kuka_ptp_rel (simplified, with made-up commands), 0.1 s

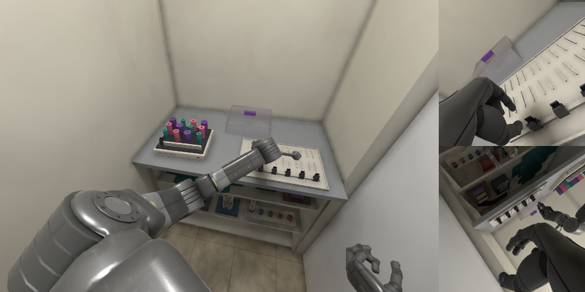R joints -11 13 -18 128 14 -38 -114, 434 -113 161, 99 -13 0, 12 90 -42, 37, tips 15 20 124, 23 73 126, 7 73 125, -10 40 66, -21 39 60. L joints 34 23 -25 83 -6 -78 52, 596 322 87, 12 15 -98, -82 -54 -18, 9, tips 15 -30 124, 15 -64 125, 7 -43 74, -10 -41 66, -22 -39 60. Torso joints 397. Base. Head 44 41. Camera 52 59 658, 55 52 -65, 69 -72 0

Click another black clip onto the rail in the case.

R: GRIP(37.7)
L: PTP_REL {A1 0.03, A2 -0.12, A3 -0.08, A4 -0.19, A5 -0.11, A6 0.09, A7 0.10}
L: GRIP(8.6)
